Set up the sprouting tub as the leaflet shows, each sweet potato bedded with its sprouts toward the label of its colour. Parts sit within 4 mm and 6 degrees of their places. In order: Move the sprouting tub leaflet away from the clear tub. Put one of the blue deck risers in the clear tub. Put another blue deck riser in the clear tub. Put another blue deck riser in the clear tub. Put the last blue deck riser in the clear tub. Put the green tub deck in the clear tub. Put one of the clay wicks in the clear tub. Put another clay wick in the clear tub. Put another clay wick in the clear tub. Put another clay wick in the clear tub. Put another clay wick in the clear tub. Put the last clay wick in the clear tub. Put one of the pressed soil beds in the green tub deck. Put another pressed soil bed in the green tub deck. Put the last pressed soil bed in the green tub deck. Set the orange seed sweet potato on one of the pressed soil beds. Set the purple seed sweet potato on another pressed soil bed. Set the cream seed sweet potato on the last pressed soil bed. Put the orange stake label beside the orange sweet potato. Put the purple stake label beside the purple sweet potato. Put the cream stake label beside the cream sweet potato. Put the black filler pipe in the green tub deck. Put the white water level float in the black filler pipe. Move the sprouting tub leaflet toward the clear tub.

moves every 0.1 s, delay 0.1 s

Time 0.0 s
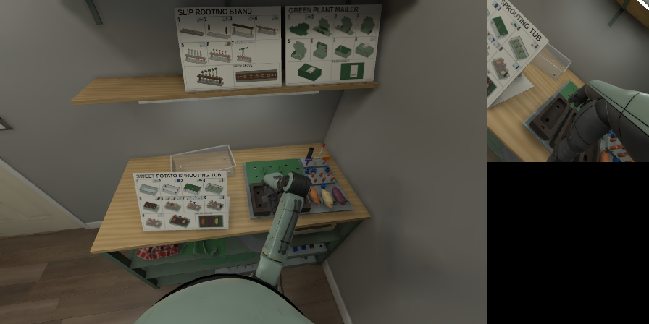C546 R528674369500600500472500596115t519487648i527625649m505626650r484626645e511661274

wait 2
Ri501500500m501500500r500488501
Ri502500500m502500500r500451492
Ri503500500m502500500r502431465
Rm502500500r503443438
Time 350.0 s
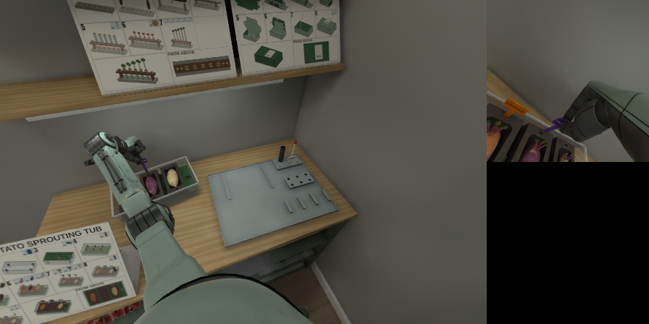C546 R378653405519597517468489594000t520545649i523561650m508554576r487551567e438619306

R501504500499500500500
R501508500498500499500
R501509500
R500508500
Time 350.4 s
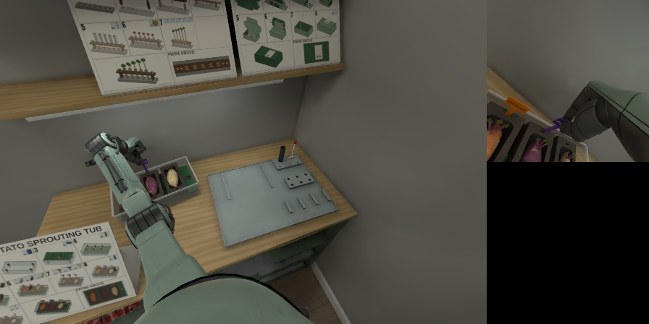C546 R378655405520597516468491594000t520545649i523561650m508554576r487551567e438618306

hold
R500501500
hold
hold
R501506500501500501500
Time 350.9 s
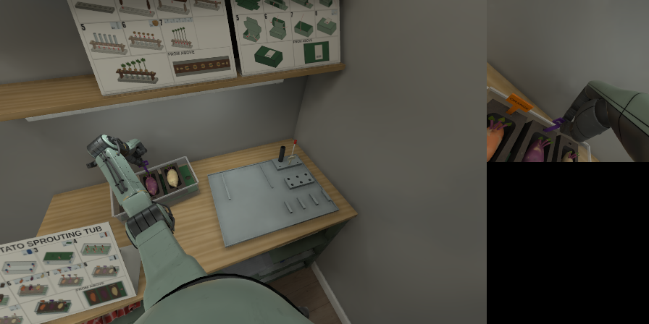C546 R378657405520597516468491594000t520545649i523562650m508554576r487551567e438619306

R501513499
R501513499501499501500
R501509499t502510497i500496499
R501505500t501503499i500499500
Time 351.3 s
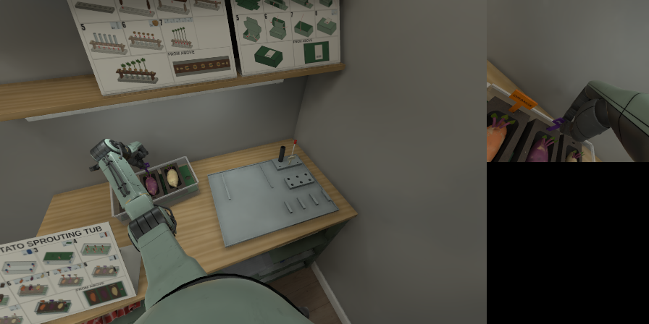C546 R378661404519597517467490594000t520545649i523561650m508554576r487551567e439621305

Rt500499500i501500500
Ri500499500
Rt500499500i500501500
Rt500499500
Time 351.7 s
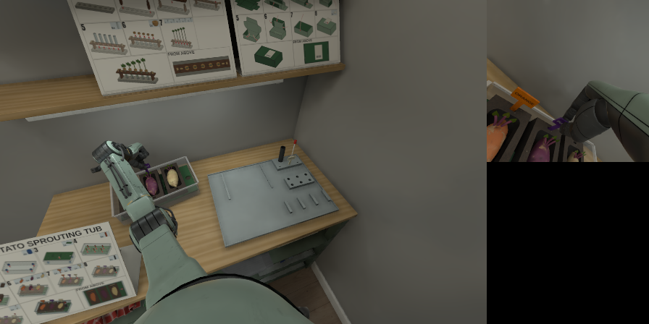C546 R378662405518597517467489594000t519543649i523562650m508554576r487551567e439622305

Rt501497500i500503501
Rt501494500i499507501m500499504r500499504
Rt500493500i498509500m500499508r500499506
Rt500496500i499506499m500498509r500499506
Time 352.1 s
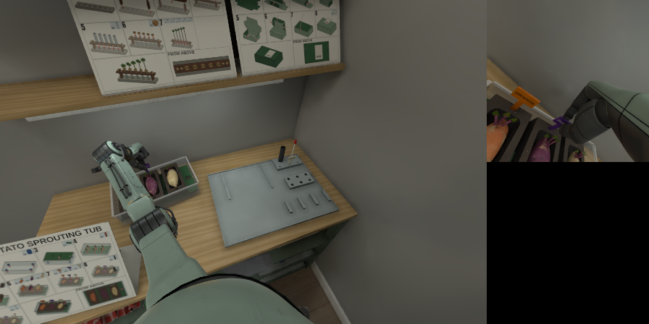C546 R378662405518597517467490594001t520540649i522567652m508553577r487551568e439622305

Rt500500499m500500507r500499507
Rt500502500i500502499m500500505r500499506
R500498500t500502500r500499505
R500490499t500502500m500500502
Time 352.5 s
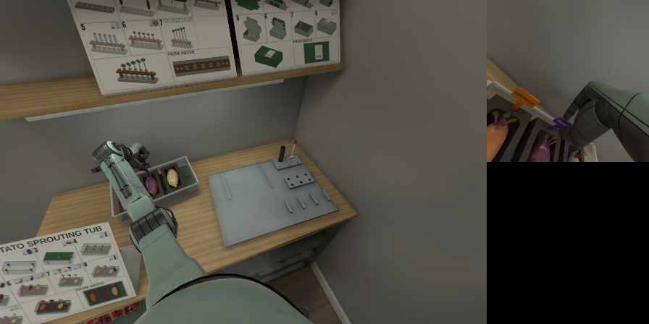C546 R378662405518597517467489594005t520538648i521573650m508552587r487549577e439622305

R502480500
R511474502501501500500
R524474503
R539480505500501500500
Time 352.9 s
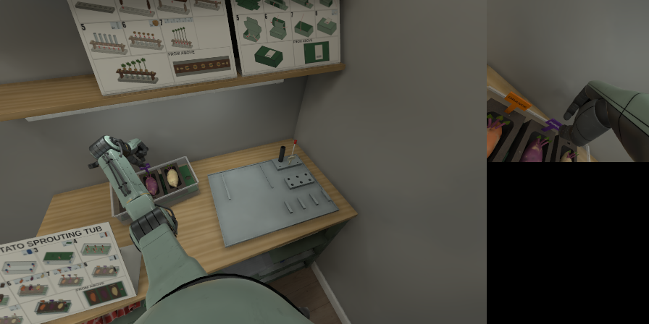C546 R380655405518597518467488594004t520539649i521573650m508552589r487549580e440622305

R549487507501501501500
R553493508
R554497508501502500500
R554499508
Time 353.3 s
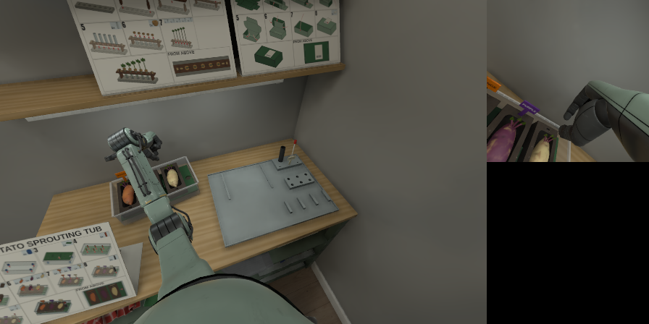C546 R400648408517597520468486594004t520539649i521573650m508552589r487549580e450630306

R554501507
R553502508501502500500
R553502508
R553502508501502500500
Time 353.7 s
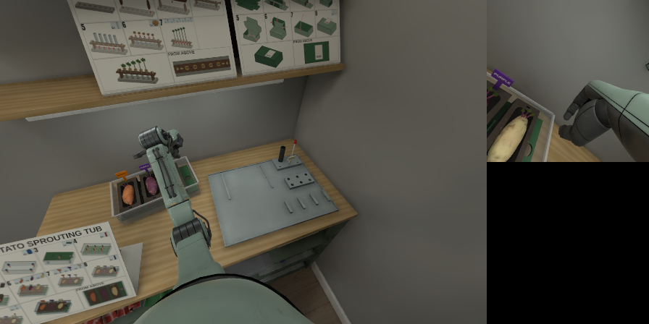C546 R424648411517596521471485594004t520539648i521573650m508552589r487549580e463638306

R553502508
R553502507501501500500
R553502508501501500500
R553502508501502500500
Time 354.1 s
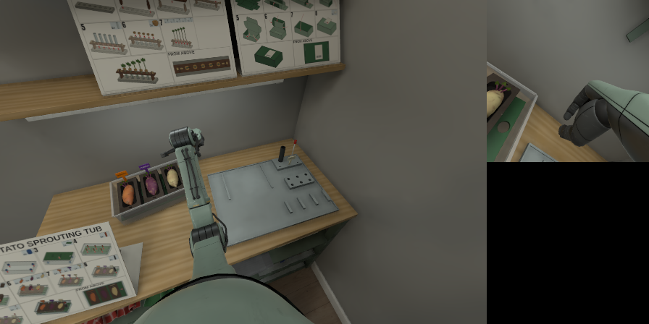C546 R447649415517596522473483595004t520539648i521573650m508552589r487549580e475642305

R553502508
R553503507501501500500
R553503507501502500500
R553503508
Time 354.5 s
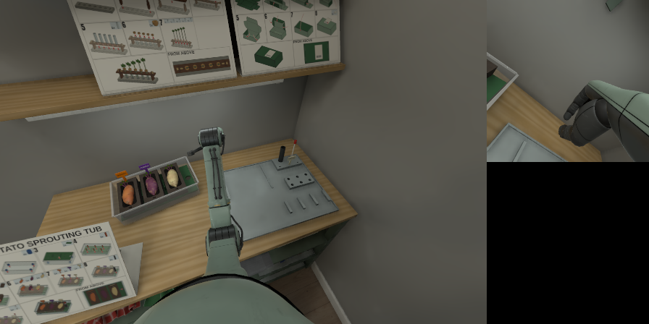C546 R471650419517596523474481595004t520539648i521573650m508552589r487549580e486645306

R552502508501501500500
R552502507501502500500
R553503507501502500500
R553503508502501500500
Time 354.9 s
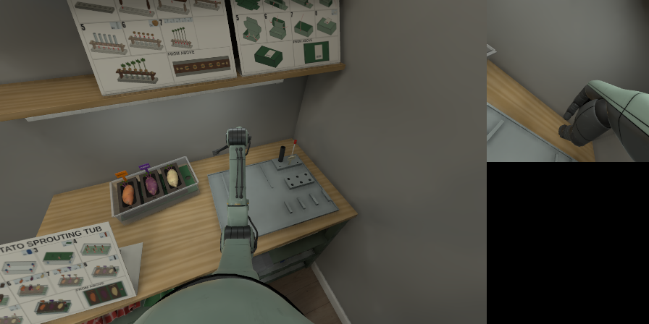C546 R495651422517596524477480595004t520539648i521573650m508552589r487549580e497645306

R553503508502501500500
R552503507501502500500
R552504507501502500500
R553505507
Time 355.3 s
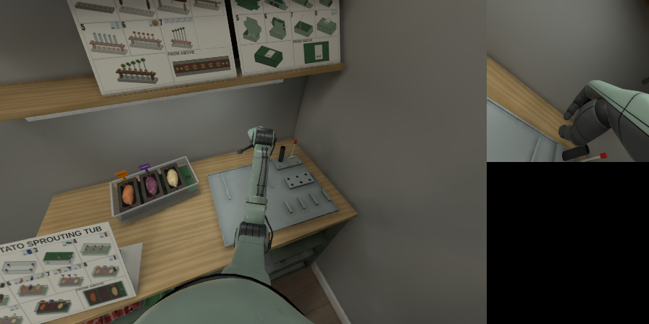C546 R518652426517595525479478595004t520539648i521573650m508552589r487549580e507643308

R553505508502501500500
R552506508502502500500
R551509507
R549513507502501500500
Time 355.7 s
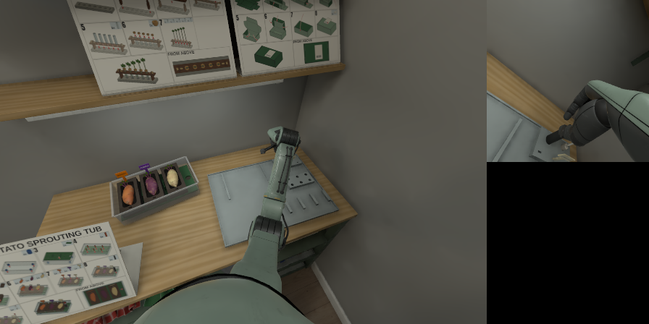C546 R542655430518595526481477595004t520539648i521573650m508552589r487549580e518638310

R546517506502501500500
R536521504
R523521503501501499500
R510518502
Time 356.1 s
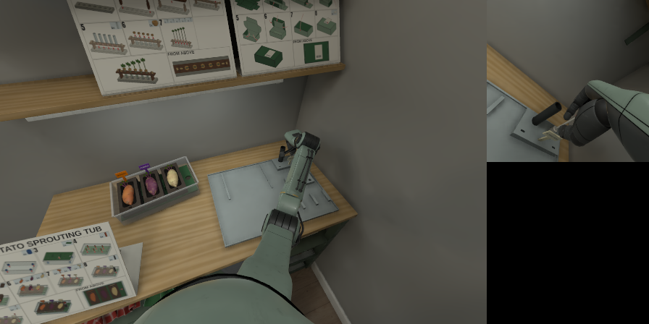C546 R562662433517595528482476595004t520539648i521573650m508552589r487549580e528633312

R502512501
R499507500
R499504500
R500502500
